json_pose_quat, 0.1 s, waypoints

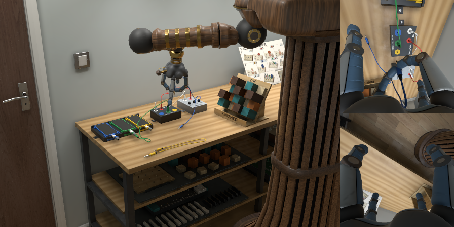R 411 -496 283, 0 0 -100, 0 100 0, 195, tips 0 -110 179, 109 0 179, 0 109 179, -109 0 179. L 614 360 168, 20 -2 -98, 52 85 9, 4, tips 0 11 162, 127 0 172, -1 -12 162, -116 0 177. Base. Camera -1331 1165 938, 85 -34 -39, -38 -93 -1
{"right": {"position": [0.411, -0.496, 0.283], "rotation": [0.001, 0.000, -1.000, 0.000], "gripper": 0.195, "thumb": [0.000, -0.110, 0.179], "index": [0.109, 0.000, 0.179], "middle": [0.000, 0.109, 0.179], "ring": [-0.109, 0.000, 0.179]}, "left": {"position": [0.614, 0.360, 0.168], "rotation": [0.099, 0.276, 0.956, 0.020], "gripper": 0.004, "thumb": [0.000, 0.011, 0.162], "index": [0.127, 0.000, 0.172], "middle": [-0.001, -0.012, 0.162], "ring": [-0.116, 0.000, 0.177]}, "base": [0.000, 0.000, 0.000]}

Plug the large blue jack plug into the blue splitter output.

{"right": {"rotation": [0.000, 0.000, -1.000, 0.000]}, "left": {"position": [0.625, 0.432, 0.166], "rotation": [0.134, 0.277, 0.948, 0.080], "gripper": 0.000, "thumb": [0.000, 0.004, 0.156], "index": [0.129, 0.000, 0.171], "middle": [-0.001, 0.000, 0.153], "ring": [-0.114, 0.000, 0.178]}, "base": [0.000, 0.000, -0.001]}
